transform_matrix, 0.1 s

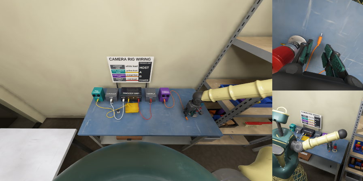R 551 -464 67, 2 -7 -100, -4 100 -7, 40. Base. Camera 131 0 787, 70 0 -72, 0 -100 0
matrix: -0.999 -0.043 0.023 0.551 -0.044 0.996 -0.072 -0.464 -0.020 -0.072 -0.997 0.067; gripper: 0.040
base: 0.000 0.000 0.000

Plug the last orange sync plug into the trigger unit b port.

matrix: -0.999 -0.043 0.014 0.551 -0.044 0.997 -0.071 -0.464 -0.011 -0.071 -0.997 0.052; gripper: 0.024
